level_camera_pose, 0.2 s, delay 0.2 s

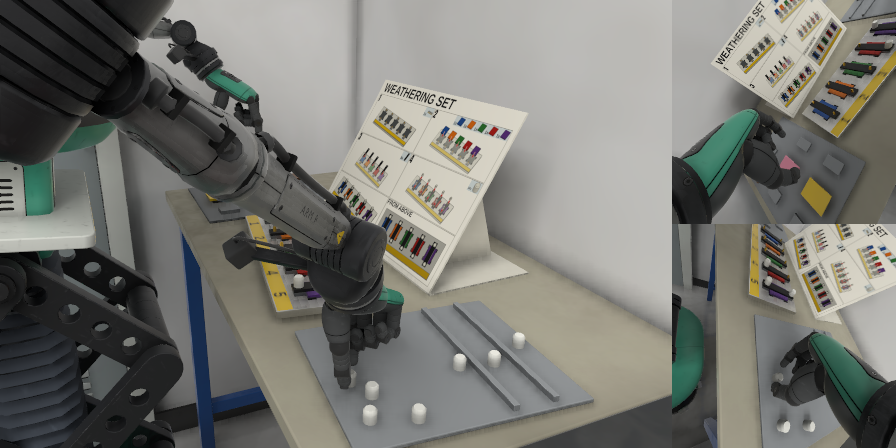R 16 385 564, 1 100 0, 25 0 97, 14, tips 15 27 125, 16 69 126, 6 43 75, -10 40 66, -22 39 60. L -194 258 1177, 0 100 0, -99 0 10, 35, tips 15 -12 124, 15 -81 126, 7 -43 74, -10 -40 66, -21 -39 60. Base. Camera 413, 0 35 94, 100 0 0
R504596391501600500525500597014t500500500i500500500m500500500r500500500l500500500 L451565544500600500401500510035t500500500i500500500m500500500r500500500l500500500 B500500500

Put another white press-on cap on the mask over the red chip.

R504598391501600500525500597003t500508500i500491500r500499499 Lr500500499
